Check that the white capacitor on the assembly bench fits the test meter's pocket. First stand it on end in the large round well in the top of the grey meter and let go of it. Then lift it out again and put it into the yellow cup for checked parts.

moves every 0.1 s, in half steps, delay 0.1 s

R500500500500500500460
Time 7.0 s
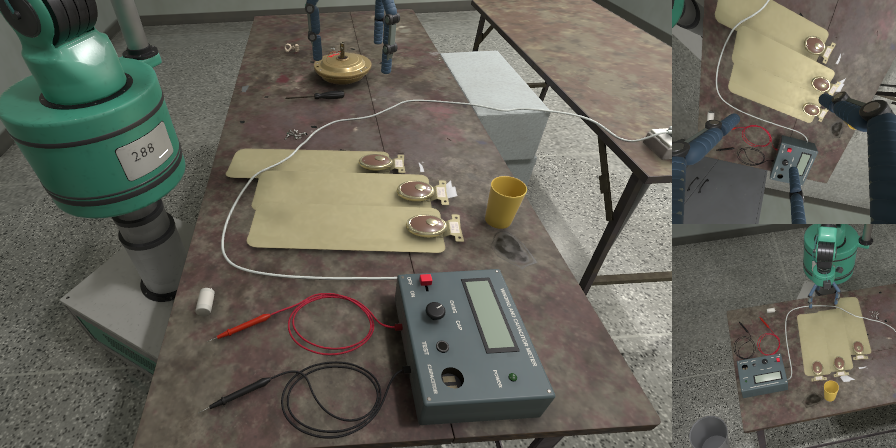C543 R507566425500600500548500588128e403428458

R495504496500506500460
R487512490500514500460
R469528476500528500500
R451546462500546500460
R434564446500564500465
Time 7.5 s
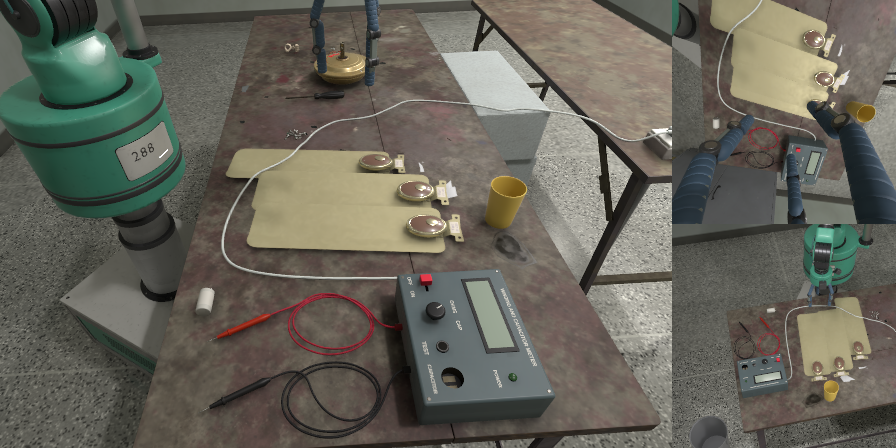C543 R503571421500600500560500580088e402428457

R423574437500576500500
R413580433500582500500
R412582432497584501500
R413582433497584501500
R416582432497586501500
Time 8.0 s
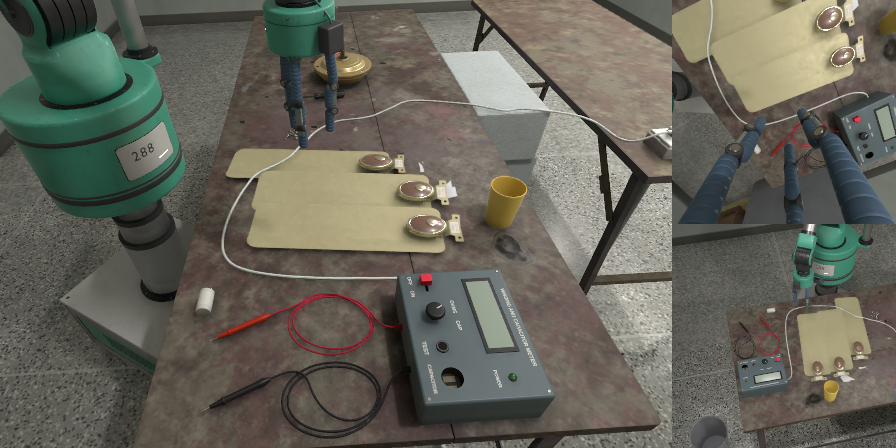C543 R483590405500600501597500522058e400430450

R414582431497586501500
R414582431497586501500
R413584433499586502500
R414582431497588501500
R414582431497588501500
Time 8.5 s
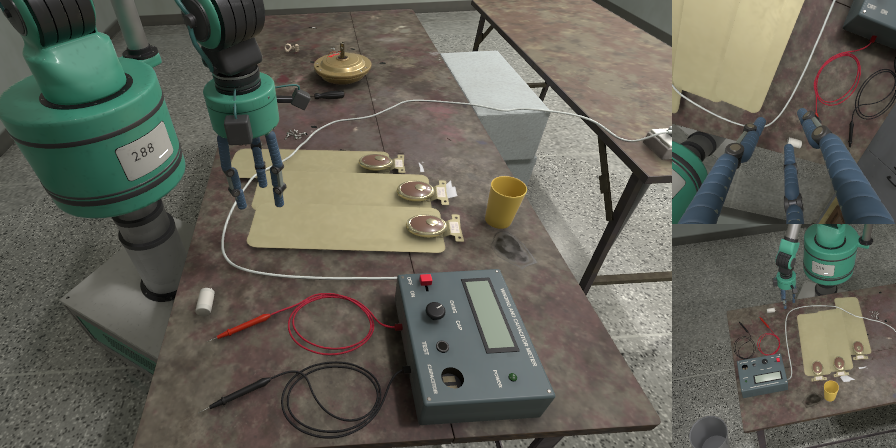C543 R461612387500600502585501448058e401435437

R413582433497588501500
R417582434497582501500
R424580439497570501500
R436574447497552501500
R449568457497534503500
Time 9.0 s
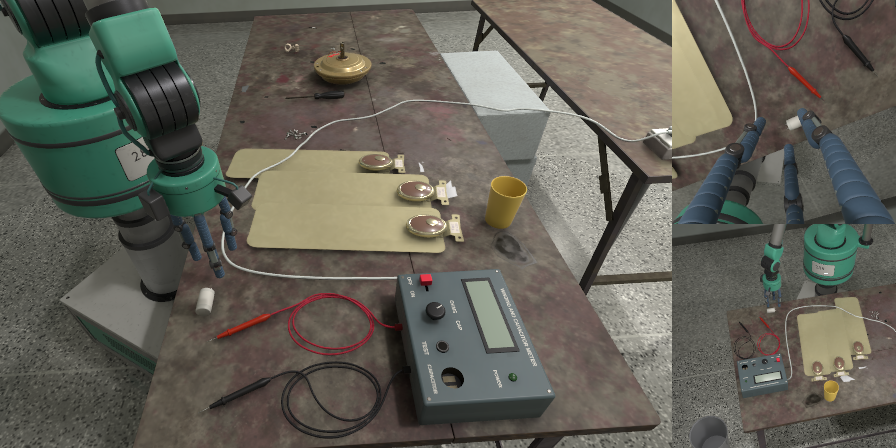C543 R440633371501600501531501405058e401445418

R465552470497520503500
R478534484497510501500
R491516490
hold
hold
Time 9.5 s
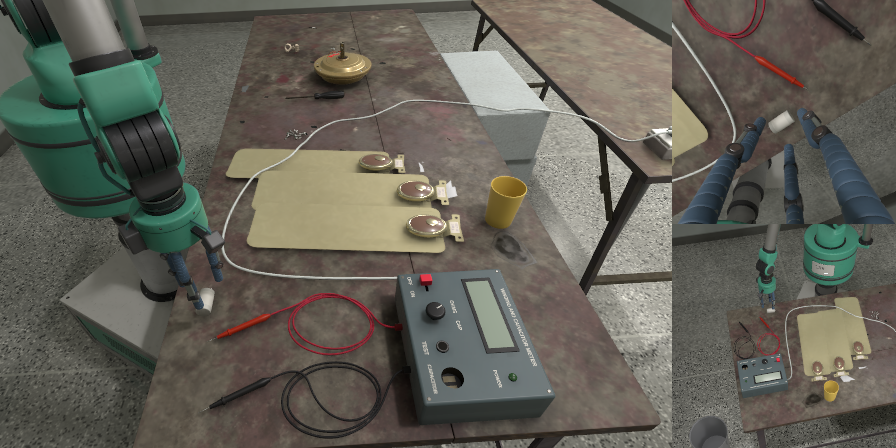C543 R433643365500600500517500401058e402452408

hold
hold
R500500500
R497506497500504500500
R497514492500508500500
R494526489500512500500
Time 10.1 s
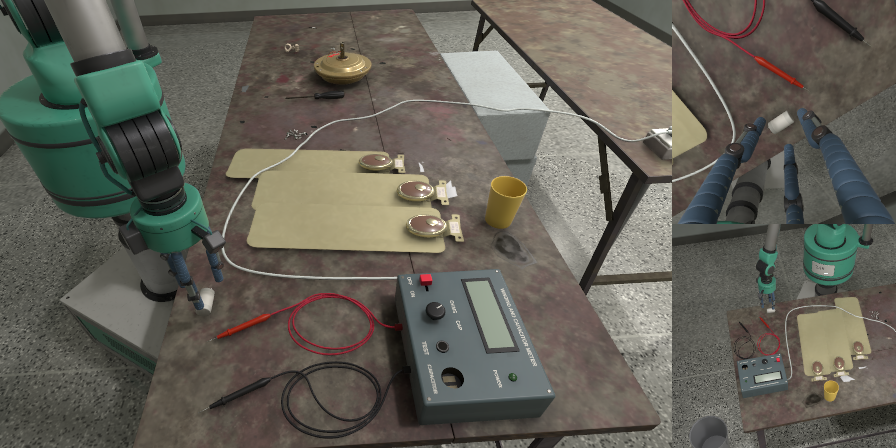C543 R433643365500600500517500401058e402453408

R493534486500514500500
R493542486500514500500
R496546490500512500500
R498540495
R498534499
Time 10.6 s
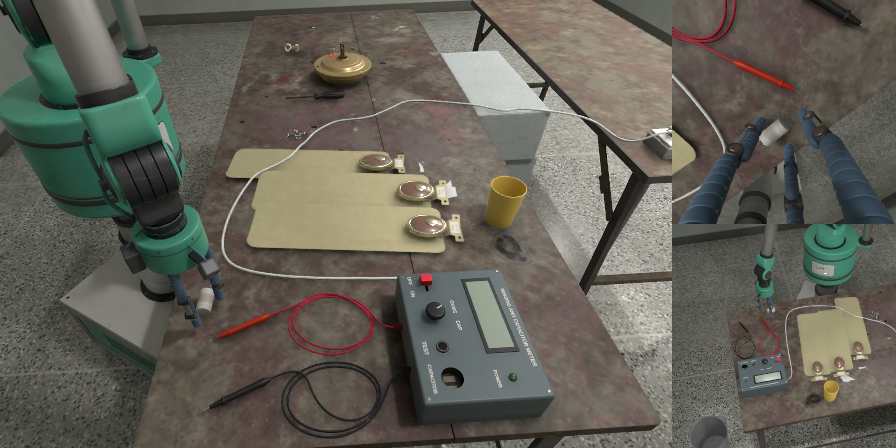C543 R432652362500600500505500400058e405460401

R501522498
R500514500
R500504500
hold
hold
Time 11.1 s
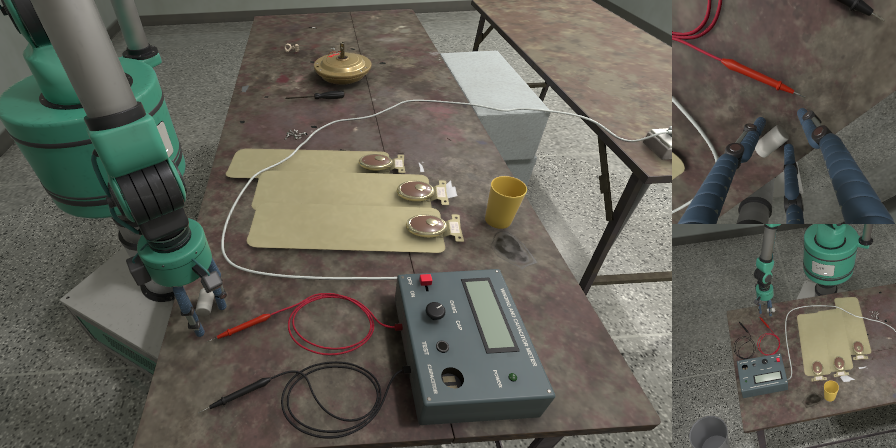C543 R432658361500600500505500400058e407464397

R500500500
R500500500500500500460
R500502500
R500502500
R500502500
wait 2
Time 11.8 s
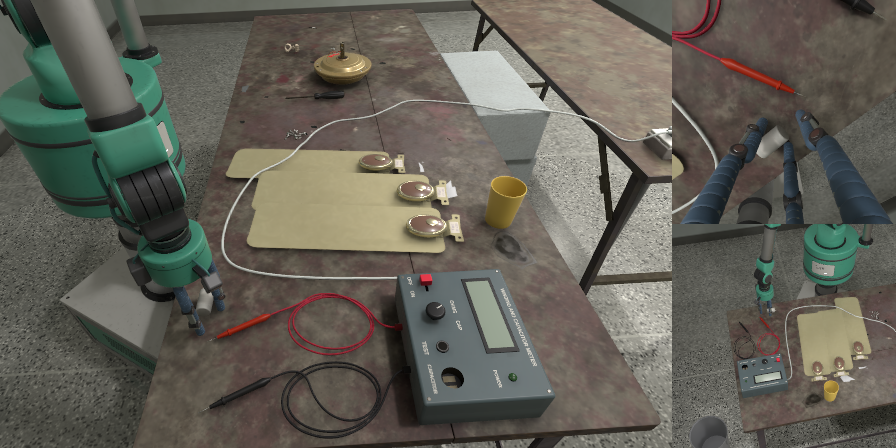C543 R432658361500600500505500400042e407464397

hold
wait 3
R500498500
R500490500
R502478501
R507458499498498499500
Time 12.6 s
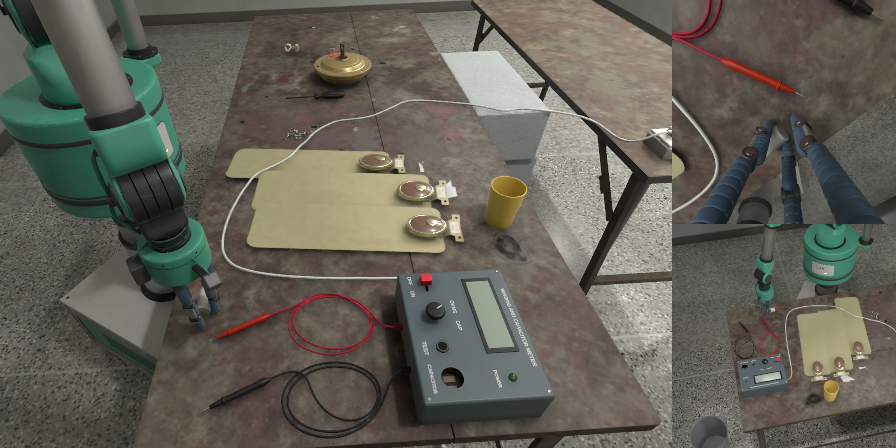C543 R432657361500600500505500400032e407464398

R515444496496496498500
R538438488493488495500
R565440480489480491500
R595448471481472488500
R614458466476466485500
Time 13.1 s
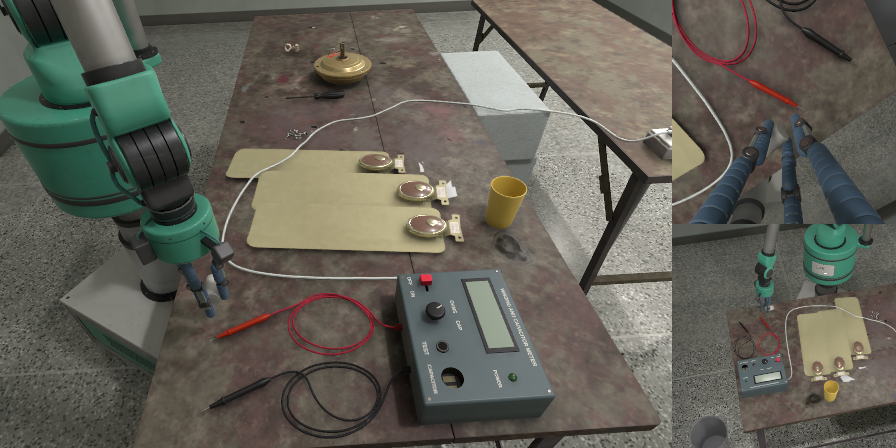C543 R442643358505600493515493401032e405455406

R625464462473464482500
R628462459471464481500
R629462462471466481500
R634462461471466481500
R629464463471468481500
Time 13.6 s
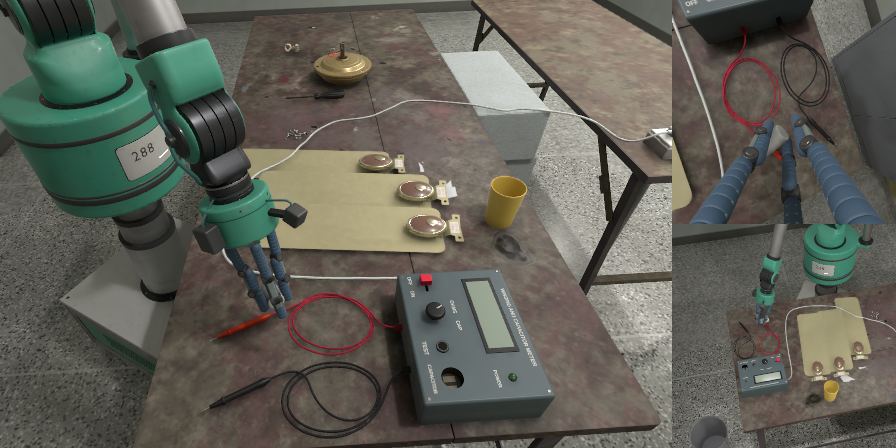C543 R474634349523594474541467415032e411454414

R629462462468468482500
R633462463468470482500
R629462463468472484500
R618466468470476485500
R601470473473480486500
